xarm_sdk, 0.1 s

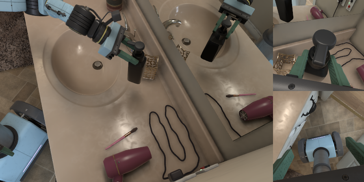R 427 -68 210, 0 0 -100, 0 -100 0, 110. L 620 430 256, 85 17 -51, 19 -98 -1, 41. Camera 760 14 813, -13 46 -88, 91 40 7
right.set_servo_cartesian([427.0, -67.9, 210.2, 180.0, 0.0, 0.0])
right.set_gripper_position(850)
left.set_servo_cartesian([619.8, 429.8, 256.5, -178.5, -59.6, 9.4])
left.set_gripper_position(316)

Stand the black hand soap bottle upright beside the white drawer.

right.set_servo_cartesian([426.9, -68.2, 209.8, 180.0, 0.0, 0.0])
left.set_servo_cartesian([607.9, 376.0, 247.5, -178.5, -59.6, 3.4])
left.set_gripper_position(197)
